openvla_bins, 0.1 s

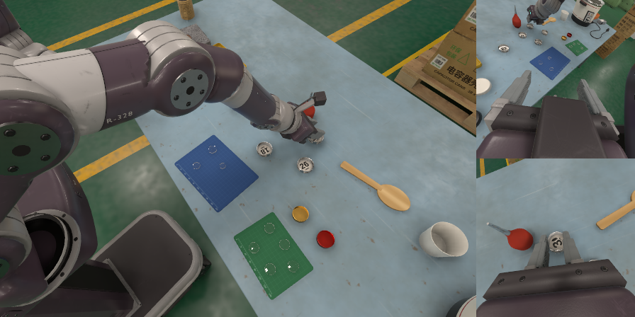R 213 -82 696, 70 8 71, 39 79 -47, 29. L -303 -139 591, 85 48 18, -31 76 -57, 94. Camera 627, -5 -50 -87

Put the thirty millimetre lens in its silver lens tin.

131 128 131 128 128 128 74 128 128 128 128 128 128 255
